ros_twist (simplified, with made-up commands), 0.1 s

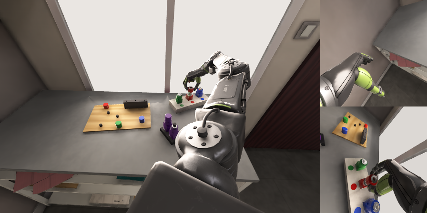R 207 -780 119, 1 2 -100, 98 18 2, 30, tips 13 24 124, 23 68 125, 7 69 125, -10 43 56, -22 41 51. L 580 111 232, 0 0 -100, -100 0 0, 96, tips 15 12 123, 21 -106 124, 4 -106 125, -13 -107 122, -28 -104 102. Base. Head -63 41. Camera 60 -78 574, 35 -67 -66, -89 -46 0

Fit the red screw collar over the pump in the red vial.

right_twist: {linear: {x: -0.006, y: 0.000, z: -0.050}, angular: {x: 0.00, y: 0.00, z: 0.00}}
right_gripper: {position: 0.015}
right_thumb: {thumb_x: 0.000, thumb_y: 0.000, thumb_z: 0.000}
right_index: {index_x: 0.000, index_y: 0.000, index_z: 0.000}
right_middle: {middle_x: 0.000, middle_y: 0.000, middle_z: 0.000}
right_ring: {ring_x: 0.000, ring_y: 0.000, ring_z: 0.000}
right_little: {little_x: 0.000, little_y: 0.000, little_z: 0.000}
left_twist: {linear: {x: 0.000, y: 0.000, z: 0.000}, angular: {x: 0.00, y: 0.00, z: 0.00}}
left_gripper: {position: 0.096}
left_thumb: {thumb_x: 0.000, thumb_y: 0.000, thumb_z: 0.000}
left_index: {index_x: 0.000, index_y: 0.000, index_z: 0.000}
left_middle: {middle_x: 0.000, middle_y: 0.000, middle_z: 0.000}
left_ring: {ring_x: 0.000, ring_y: 0.000, ring_z: 0.000}
left_little: {little_x: 0.000, little_y: 0.000, little_z: 0.000}
cmd_vel: {linear: {x: 0.000, y: 0.000}, angular: {z: 0.00}}
head: {pan: 0.00, tilt: 0.00}
